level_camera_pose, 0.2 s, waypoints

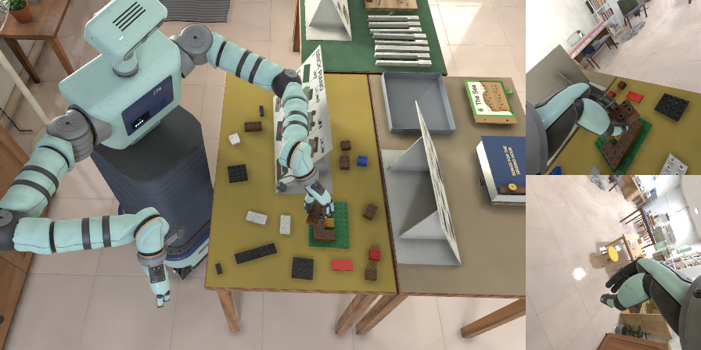R -253 1051 288, -20 98 -7, 30 0 -96, 13, tips 13 27 105, 17 52 105, 3 52 105. L 151 1081 524, -9 98 -18, -90 0 44, 27, tips 14 -20 105, 17 -59 106, 3 -59 105. Base. Camera 2014, 0 86 52, 100 0 0
R437763322480598493530500404013t500500500i500500500m500500500 L538770381491598482410500544027t500500500i500500500m500500500 B500500500

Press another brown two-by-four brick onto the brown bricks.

L536783376490598482411500545012t501488498i500508498m500503499
